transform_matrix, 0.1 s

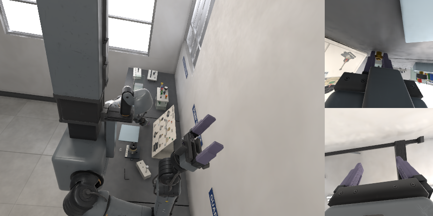R 411 -249 1029, 38 0 92, 3 100 -2, 94. L 312 839 21, 42 58 -70, -81 58 0, 23. Base. Camera 207 -637 1398, 11 78 -62, 99 -1 17
right matrix: 0.922 0.033 0.385 0.411 -0.037 0.999 0.003 -0.249 -0.384 -0.017 0.923 1.029; gripper: 0.094
left matrix: -0.405 -0.813 0.418 0.312 -0.567 0.582 0.584 0.839 -0.718 0.000 -0.696 0.021; gripper: 0.023
base: 0.000 0.000 0.000

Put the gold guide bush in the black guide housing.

left matrix: -0.404 -0.814 0.417 0.305 -0.566 0.581 0.585 0.832 -0.719 0.001 -0.696 0.037; gripper: 0.000
